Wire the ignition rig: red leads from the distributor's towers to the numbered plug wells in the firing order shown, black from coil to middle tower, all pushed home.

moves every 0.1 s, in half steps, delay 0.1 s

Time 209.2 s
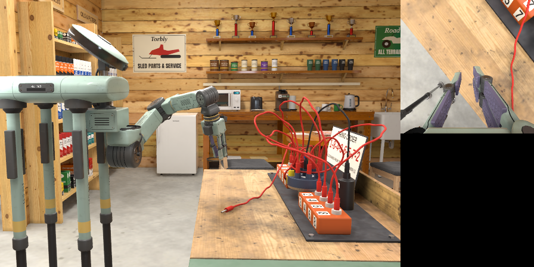C507 R520568638517597520575500434024e457526697

R492506348469498527500e594500443
R493508344471498523500e594502437
R497508346473498521500e590504431
R506514352477498519500e592520427
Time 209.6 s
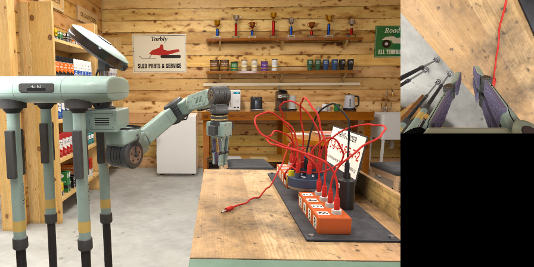C507 R518569607498600499577501436024e477525685

R518524357478496517500e600550423
R525546387480496515500e582564442
R528572431482496513500e553568470
R523578469488498508500
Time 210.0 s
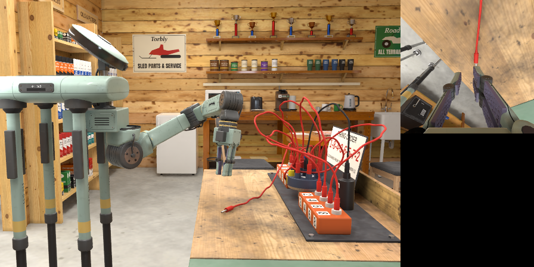C507 R521574580487598485578501438024e495533671

R514562490492500502500
R504538494
R500518498498500500500
hold
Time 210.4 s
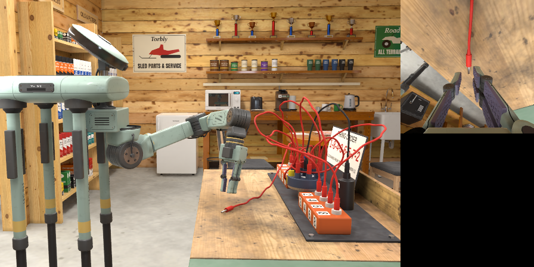C507 R525587576484597480579500438024e498541671

hold
hold
R510534508
R520566515500498498500
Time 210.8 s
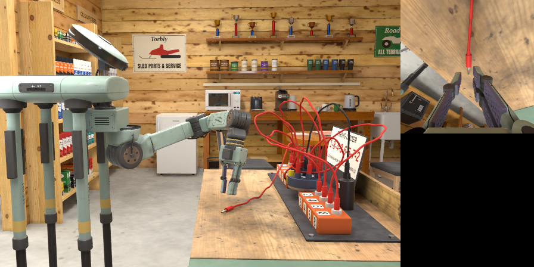C507 R525588576484597480579500439024e499541671

R518572513
R506546504
R500528500
R500518500
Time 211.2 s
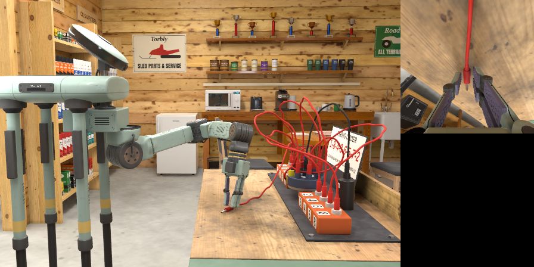C507 R527600578484597480579500439024e499547672

hold
hold
hold
R500500500500500500476
hold
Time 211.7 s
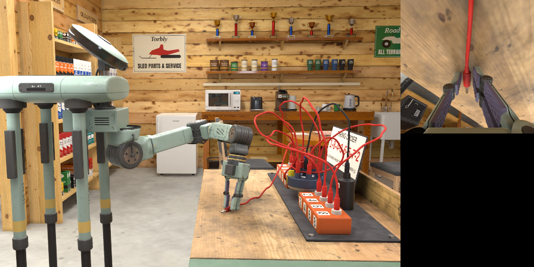C507 R527602578485597479579500439024e499548673

hold
hold
hold
hold
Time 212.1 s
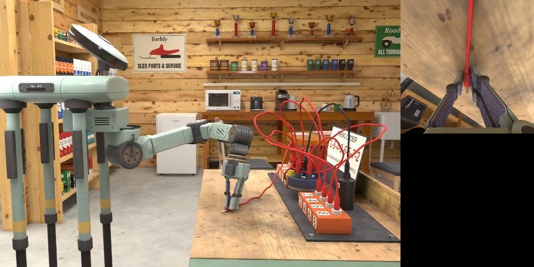C507 R527602578485597479579500439015e499548673

hold
hold
R500496500
R502470502
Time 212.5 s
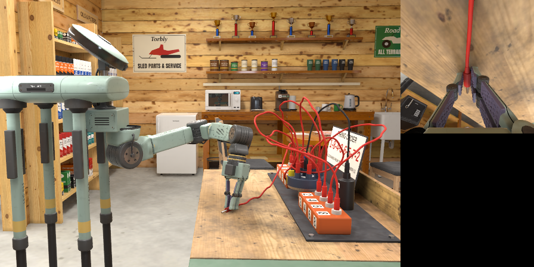C507 R527602578485597479579500439015e499548673

R504440504502502498500
R508410510512518488500
R512396516525536477500
R523390527533546467500
